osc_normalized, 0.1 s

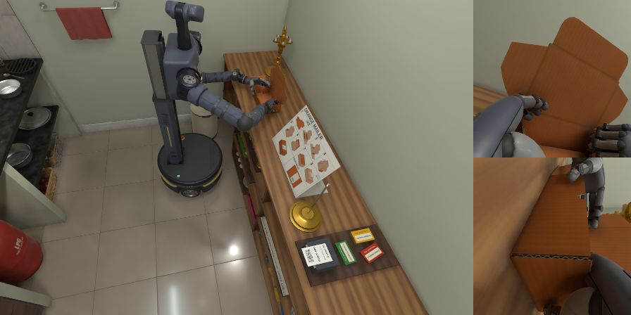R 606 -11 25, 74 14 -66, -7 99 14, 6, tips 12 43 123, 21 63 123, 4 64 125, -13 67 122, -28 69 109. L 520 146 68, 42 -86 -30, -89 -31 -34, 96, tips 16 11 123, 21 -115 119, 4 -116 120, -14 -116 117, -29 -113 96. Base. Camera 190 -1262 1186, 9 59 -80, 100 -6 7

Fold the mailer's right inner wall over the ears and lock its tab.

[-0.001, 0.001, -0.007, 0.000, 0.000, 0.000, 1.00, 0.000, 0.000, 0.000, 0.000, 0.000, 0.000, 0.000, 0.000, 0.000, -0.002, 0.011, -0.001, 0.000, 0.000, 0.000, 0.004, 0.001, 0.000, 0.000, 0.000, 0.000, -1.00, 0.000, 0.000, 0.000, 0.000, 0.000, 0.000, 0.000, 0.000, 0.000, 0.000, 0.000, 0.000, 0.000, 0.000, 0.000, 0.000, 0.000, 0.000]
